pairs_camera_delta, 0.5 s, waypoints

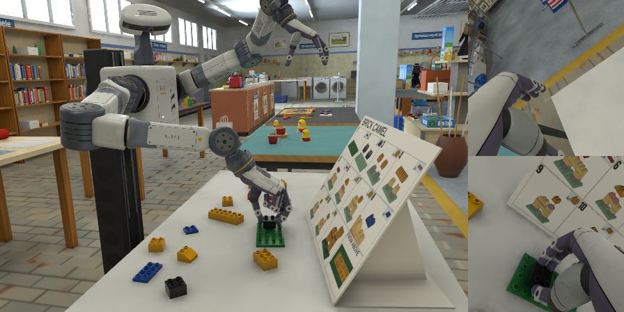R 87 151 925, 4 97 22, 100 -1 -10, 25, tips 15 27 124, 24 67 125, 6 67 125, -10 42 56, -22 42 51. L 233 -304 1221, 4 98 22, -97 -2 25, 96, tips 15 12 123, 21 -106 124, 4 -106 125, -13 -107 122, -28 -104 102. Base. Camera 383, -4 -98 -22

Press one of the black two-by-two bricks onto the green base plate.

R: position x=+0 y=+1 z=+1 grip=-15 thumb thumb_x=+4 thumb_y=+34 thumb_z=-14 index index_x=-3 index_y=-20 index_z=-7 middle middle_x=-1 middle_y=-17 middle_z=-7 ring ring_x=+0 ring_y=+0 ring_z=+0 little little_x=+0 little_y=+0 little_z=+0 | L: position x=+0 y=+0 z=+0 | base forward=+0 left=+0 turn_left=+0.0
